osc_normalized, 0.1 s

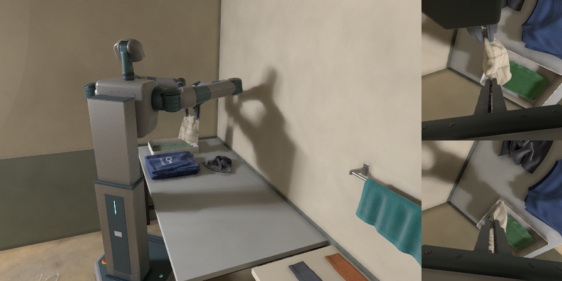R 656 -184 311, 32 11 -94, -89 39 -25, 10. L 699 -81 311, 25 -6 -97, -90 35 -26, 4. Base. Camera -1255 -843 900, 90 26 -36, 28 -96 2

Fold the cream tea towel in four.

[0.019, -0.013, 0.000, 0.007, -0.026, -0.078, 0.92, 0.061, -0.039, 0.002, 0.007, -0.014, -0.084, 0.92, 0.000, 0.000, 0.000]
